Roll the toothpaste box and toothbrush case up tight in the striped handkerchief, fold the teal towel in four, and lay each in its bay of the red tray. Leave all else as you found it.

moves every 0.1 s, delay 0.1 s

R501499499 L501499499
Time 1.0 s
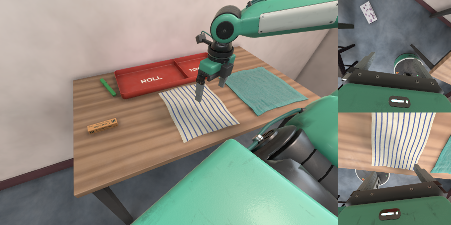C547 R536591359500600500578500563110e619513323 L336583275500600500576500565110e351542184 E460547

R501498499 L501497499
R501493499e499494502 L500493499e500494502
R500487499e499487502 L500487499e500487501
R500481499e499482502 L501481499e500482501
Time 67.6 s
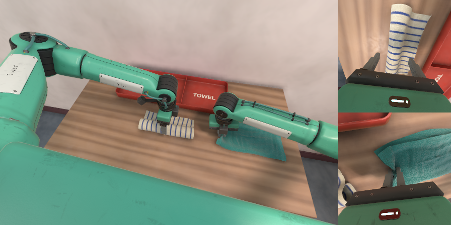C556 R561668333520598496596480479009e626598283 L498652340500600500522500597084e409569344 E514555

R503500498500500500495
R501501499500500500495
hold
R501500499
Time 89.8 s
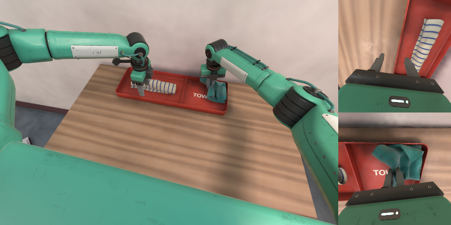C556 R554652395504600501600496495009e594586310 L472638376500600500522500597060e391559336 E514555

R520459485500510503500
R524460484499512501500
R527463483499512501500
R528468484500507500500
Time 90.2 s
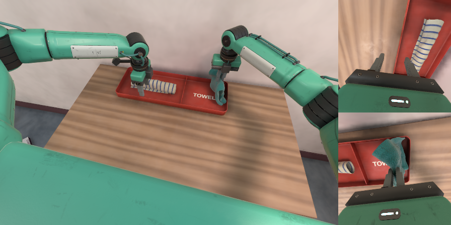C556 R563635389499600500598501481009e609580305 L472638377500600500522500597060e391559336 E514555

R528473484
R528477485
R527480487e520490489
R521486490499501500500
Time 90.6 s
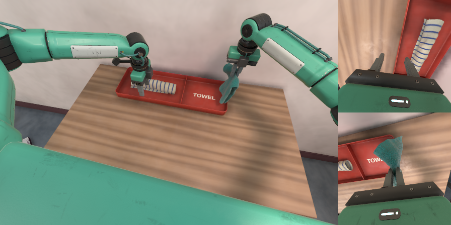C556 R575625383500600501597501477009e619576299 L472638377500600500522500597060e391559337 E514555

R513491493
R506495496
hold
hold
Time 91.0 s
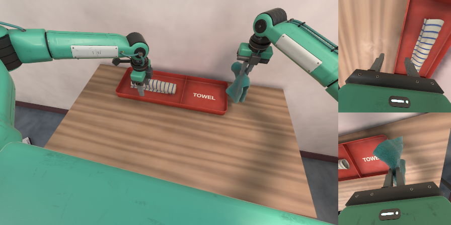C556 R580621381500600500597500477009e622575298 L472638377500600500522500597060e391559337 E514555

hold
hold
hold
R500500500
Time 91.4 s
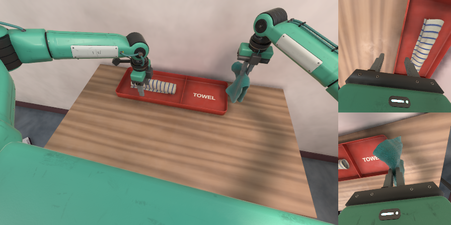C556 R580621381500600500597500477009e622575298 L472638377500600500522500597060e391559337 E514555

hold
hold
hold
hold
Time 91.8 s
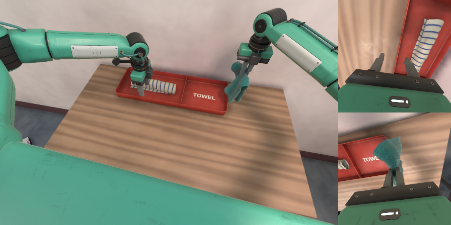C556 R580622382500600500597500477009e622575298 L472638377500600500522500597060e391559337 E514555

hold
hold
hold
hold
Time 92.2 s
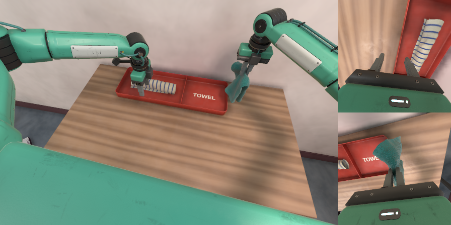C556 R580622382500600500597500477009e622575298 L472638377500600500522500597060e391559337 E514555

hold
hold
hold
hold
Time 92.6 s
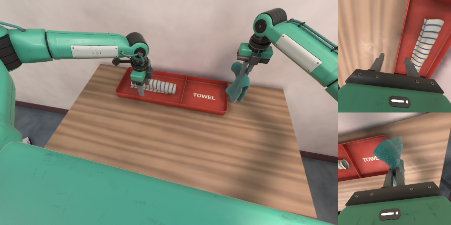C556 R580622382500600500597500477009e622575298 L472638377500600500522500597060e391559337 E514555

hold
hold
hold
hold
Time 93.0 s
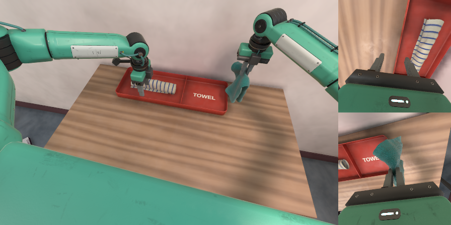C556 R580622382500600500597500477009e622575298 L472638377500600500522500597060e391559337 E514555

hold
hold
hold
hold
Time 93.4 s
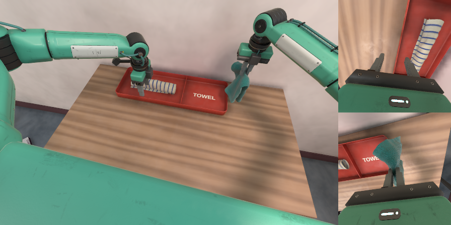C556 R580622382500600500597500477009e622575298 L472638377500600500522500597060e391559337 E514555

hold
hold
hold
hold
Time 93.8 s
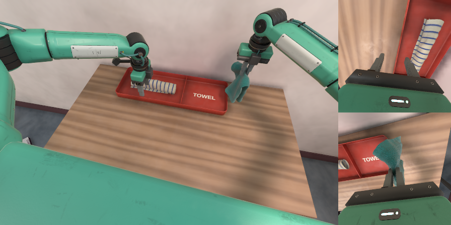C556 R580622382500600500597500477009e622575298 L472638377500600500522500597060e391559337 E514555

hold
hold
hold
R504502497
